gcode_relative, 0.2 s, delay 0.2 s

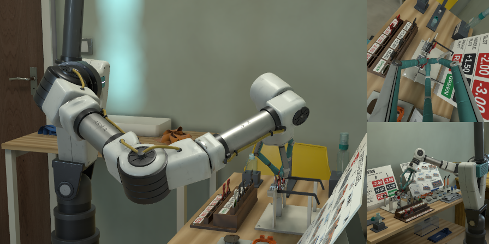R 596 -56 945, 10 60 -79, 99 -16 0, 0, tips 0 -8 199, 4 3 199, -4 3 199. Camera 579 -1544 1348, -16 97 -18, 99 16 0

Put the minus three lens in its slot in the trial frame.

G91 G1 X0.0 Y0.2 Z-1.9 A-0.1 B0.3 C0.0 S3.8
